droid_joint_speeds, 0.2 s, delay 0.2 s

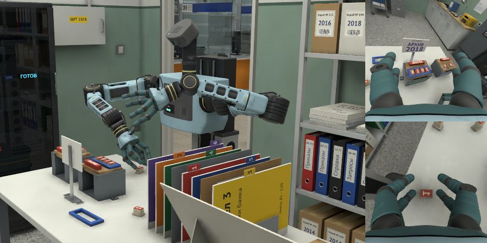R joints 83 34 -97 112 -73 46 -131, 351 68 49, -21 65 -73, 95 30 0, 44, tips 19 -30 131, 19 30 131, -19 30 131, -19 -30 131. L joints 59 90 -38 136 -101 40 -42, 495 212 297, 80 -46 -38, -34 -88 33, 112, tips 19 66 131, 19 -66 131, -19 -66 131, -19 66 131. Torso joints 601. Base. Camera 1365 1530 596, -63 -75 -21, -77 64 1

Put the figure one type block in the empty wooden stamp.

[-0.01, 0.00, 0.00, 0.00, 0.00, 0.00, 0.00, 0.61, 0.000, 0.000, 0.000, 0.000, 0.000, 0.000, 0.000, 0.000, 0.000, 0.000, 0.000, 0.000, 0.00, 0.00, 0.00, 0.00, 0.00, 0.00, 0.00, 0.00, 0.000, 0.000, 0.000, 0.000, 0.000, 0.000, 0.000, 0.000, 0.000, 0.000, 0.000, 0.000, 0.000, 0.000, 0.000, 0.00]
